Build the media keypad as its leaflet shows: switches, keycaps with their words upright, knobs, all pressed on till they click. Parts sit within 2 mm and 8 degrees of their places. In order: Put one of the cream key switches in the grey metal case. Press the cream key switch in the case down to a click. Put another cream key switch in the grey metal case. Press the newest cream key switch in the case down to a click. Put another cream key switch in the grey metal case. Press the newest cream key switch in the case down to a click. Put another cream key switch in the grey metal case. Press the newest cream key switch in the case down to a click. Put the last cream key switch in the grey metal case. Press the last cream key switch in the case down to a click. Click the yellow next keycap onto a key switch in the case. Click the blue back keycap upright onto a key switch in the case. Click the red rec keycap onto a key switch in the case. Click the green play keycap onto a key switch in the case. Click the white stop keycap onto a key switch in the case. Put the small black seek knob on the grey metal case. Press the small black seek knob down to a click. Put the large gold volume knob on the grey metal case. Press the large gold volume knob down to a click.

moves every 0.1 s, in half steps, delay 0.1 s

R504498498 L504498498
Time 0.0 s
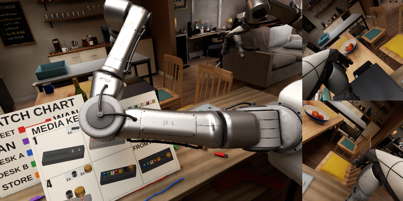C524 R600555485500600500465500594104t509490633i525612635m507613635r489613631e690533477 L472541432500600500535500407103t509510633i525388635m507387635r489387631e468549343

B498503500
B493510500
B485519500
R496496492 B478528500
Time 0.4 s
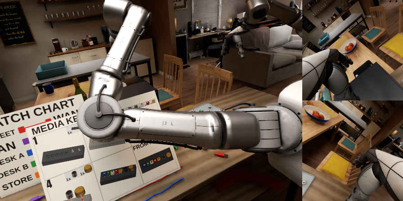C524 R600555484500600500465500594104t509490633i525612635m507613635r489613631e689533475 L471541431500600500535500406103t509510633i525388635m507387635r489387631e467549341

L496498489 B471537500
B466543500
B463548500
B461551500
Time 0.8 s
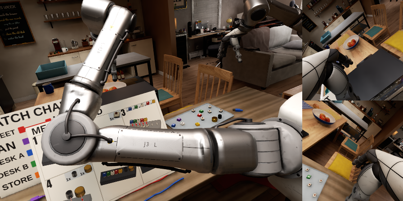C524 R588555464500600500465500594104t509490633i525612635m507613635r489613631e679533459 L459541411500600500535500406103t509510633i525388635m507387635r489387631e457549324

B459552500
B460551501
B463548501
B466544500
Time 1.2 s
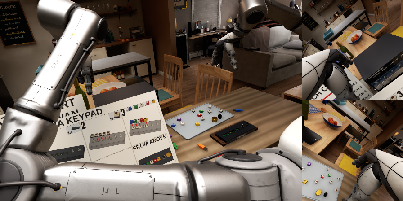C524 R573555440500600500464500593104t509490633i525612635m507613635r489613631e664533435 L444541387500600500536500407103t509510633i525388635m507387635r489387631e443549301

B471537500
B477529500
B484520500
B492511500
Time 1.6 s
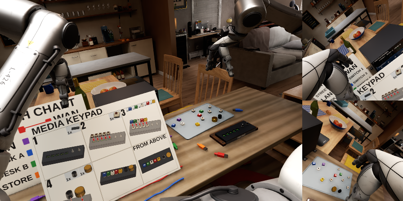C524 R563555425500600500465500594104t509490633i525612635m507613635r489613631e654533418 L435542371500600500536500407103t509510633i525388635m507387635r489387631e432550284

hold
hold
hold
hold
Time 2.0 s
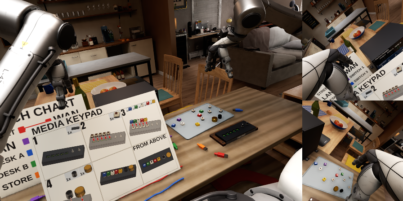C524 R562555424500600500465500594104t509490633i525612635m507613635r489613631e652533415 L434542370500600500536500407103t509510633i525388635m507387635r489387631e430550281

hold
hold
hold
hold
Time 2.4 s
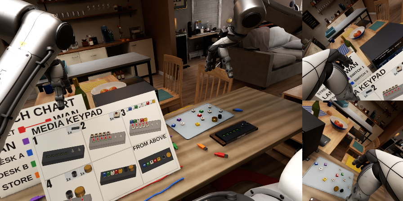C524 R562555423500600500464500593104t509490633i525612635m507613635r489613631e652533415 L434542369500600500536500407103t509510633i525388635m507387635r489387631e430549280

hold
hold
Ri499500500m500498500
Ri497500500m499479498r499489501
Ri494500500m498453484r499455493
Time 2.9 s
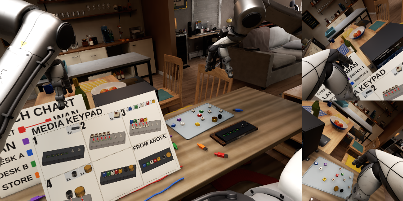C524 R562555423500600500465500594104t509490633i524612635m507611635r489613631e652533415 L434542370500600500536500407103t509510633i525388635m507387635r489387631e430549281

Ri493500500m500441458r500437468
Rm501458454r501446443
Ri497500500m502482467r502475449
Rm501496487
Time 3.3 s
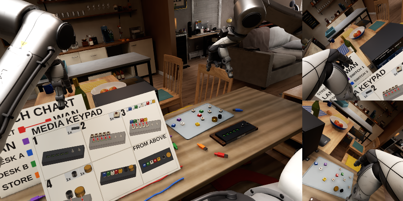C524 R562555423500600500465500594074t509490633i517611635m506549592r489544588e652533415 L434542370500600500536500407103t509510633i525388635m507387635r489387631e430549281

Rm500499493
Rt500502501i500497501m500500495r500500498
R505502510500496500500t501506501i500493501m500500496
R511506527500488500500t501509501i500490501
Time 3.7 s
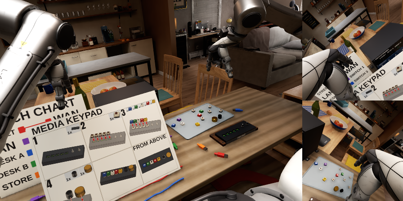C524 R562555423500600500465500593073t509490633i516611634m506547582r489543572e652533415 L434542370500600500536500407103t509510633i525388635m507387635r489387631e430549281

R517518548500480500500t502510500i500490500
R520528564500476503500t501507500i500490500
R522540573500476503500i500490500
R522548579502474501500t501502499i500490500
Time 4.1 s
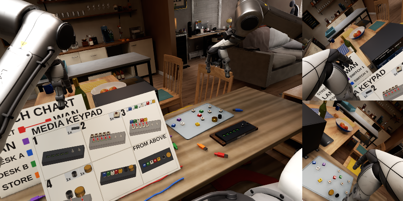C524 R565560435500600500451500587053t511502635i516596636m507547580r489543572e658539415 L434542370500600500536500407103t509510633i525388635m507387635r489387631e430549281

R522548576502472501500t501506500i500489500
R520542564502474501500t502509500i500489500
R516532550502476501500t502510500i500495500
R513522537502480501500t502510500i500496500
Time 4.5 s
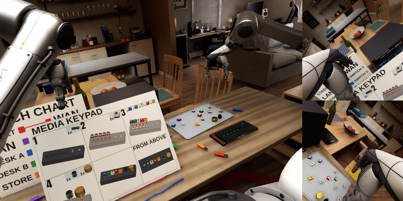C524 R568569449500600500436500577042t511507634i516585636m507547580r489543572e664549416 L434542370500600500536500407103t509510633i525388635m507387635r489387631e430549280

R509512523500486500500t502510500
Rt500501500i500495499
Rt500512498i501483496m500500497r500501497
Rt500499500i499500500m500501500r501500500
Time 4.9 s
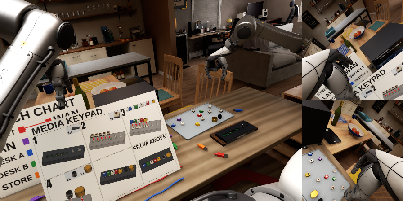C524 R570572454500600500428500570030t513518634i516580635m507547580r489543572e665553416 L434542370500600500536500407103t509510633i525388635m507387635r489387631e430549280

Rt500502500i499505501m500500501
Rt500498501r500500501
Rt500501500i500503500
R503498497
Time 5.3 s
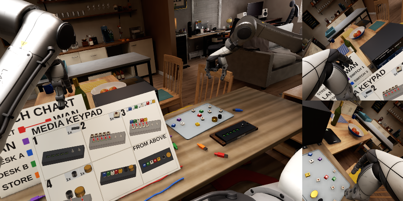C524 R570572454500600500429500570027t514520634i516580635m507547580r489544571e666553416 L434542370500600500536500407103t509510633i525388635m507387635r489387631e430549281

hold
R504498498
hold
hold
R513518503t500502500i500499500
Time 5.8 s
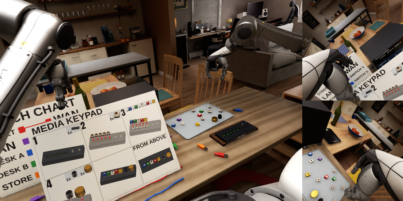C524 R570572454500600500429500570027t514521634i516580635m507547580r489544571e666553416 L434542370500600500536500407103t509510633i525388635m507387635r489387631e430549281

R522540508t501505500i500496500
R529566512500502503500
R531588513t501504500i500496500
R531606513t501503500i500496500
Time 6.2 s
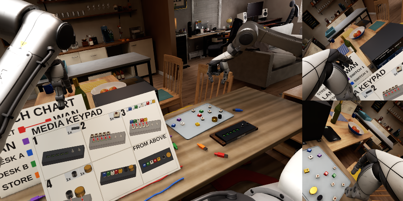C524 R573578456500600500429500570023t514524634i516578635m507547580r489544571e670557415 L434542370500600500536500407103t509510633i525388635m507387635r489387631e430549281

R528610513t501503500i500496500
R525600511500502500500t501503500i500496500
R522584508t501507499i501493499m500500499
R517562504t500499500i500499500m500501500
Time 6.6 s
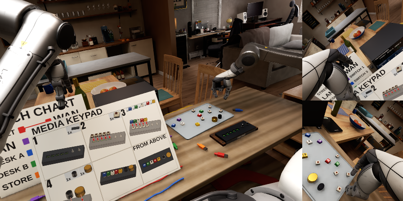C524 R579603459500600500430500571016t515528634i517574635m507547580r489544571e678568412 L434541370500600500536500407103t509510633i525388635m507387635r489387631e430549281

R512544502t500501500i500498500
R506522500t501510498i501490498m500500498r500500498
Rt500499500i499500500m500500501r500500501
Rt499498501m500500501
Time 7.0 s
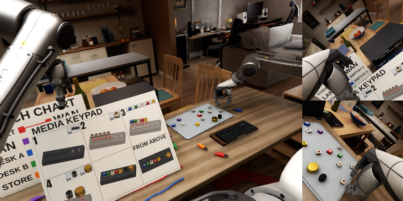C524 R582613460500600500430500571013t515530634i517571635m507547580r489544571e680573411 L434541370500600500536500407103t509510633i525388635m507387635r489387631e430549281

Rm500500501
hold
hold
R495516493500502500500
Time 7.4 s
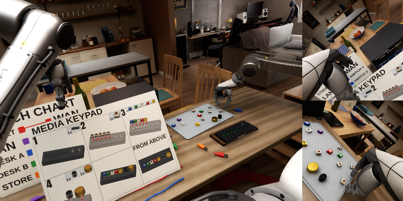C524 R582613460500600500430500571013t515530634i516571635m507547580r489544572e680573411 L434541370500600500536500407103t509510633i525388635m507387635r489387631e430549281

R489530488
R491530489
R498520496
R501516498
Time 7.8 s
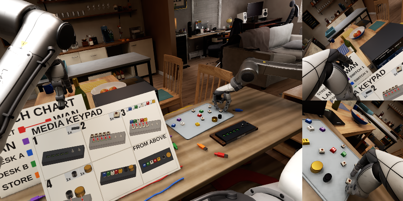C524 R580618458500600500430500572013t515530635i516571635m507547580r489544572e679575411 L434542370500600500536500407103t509510633i525388635m507387635r489387631e430549281

R503512500
hold
hold
hold
R503500500
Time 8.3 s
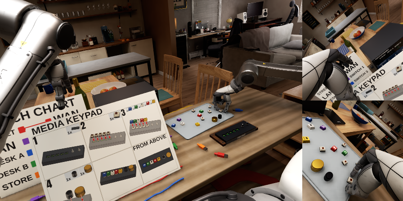C524 R580620458500600500430500572013t515530634i516571635m507547580r489544572e679576411 L434541369500600500536500407103t509510633i525388635m507387635r489387631e430549281

R503496500t500503500i500500501
R503494500t501506500i500496500
Rt501506500
Rt501505500i501494500
Rt501505500i501495500
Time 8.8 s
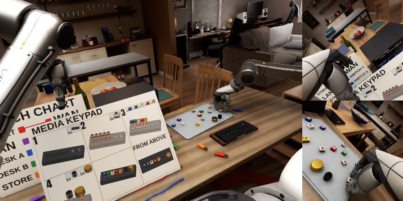C524 R580619459500600500430500572008t516534634i516569636m507547580r489544572e679576411 L434542370500600500536500407103t509510633i525388635m507387635r489387631e430549281

Rt501505500i501495500
Rt501505500i501494500
Rt500503499i500496499r500500499
Rt501507497i501492497m500500497r500500497
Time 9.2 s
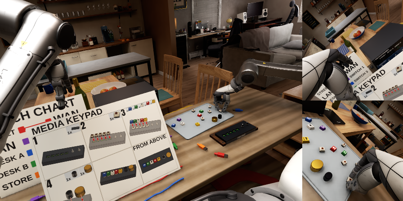C524 R580619459500600500430500572001t516538635i517564636m507547580r489544572e679576411 L434541370500600500536500407103t509510633i525388635m507387635r489387631e430549281

Rt501508496i501492496
Rt501510497i501491497m500500496r500500497
Rt501510498m500500497r500500497
Rt501510498m500500497r500500497
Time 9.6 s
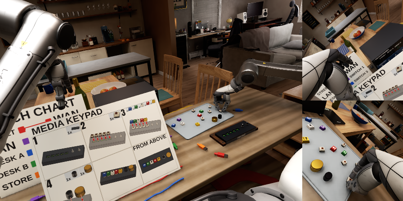C524 R580619459500600500430500572000t517539634i517563635m507547576r489544568e679576411 L434542370500600500536500407103t509510633i525388635m507387635r489387631e430549281

Rt501510497m500500497r500500497
R501500498
Rt501509497m500500497r500501497
hold
Rt500509497m500500497r500501497
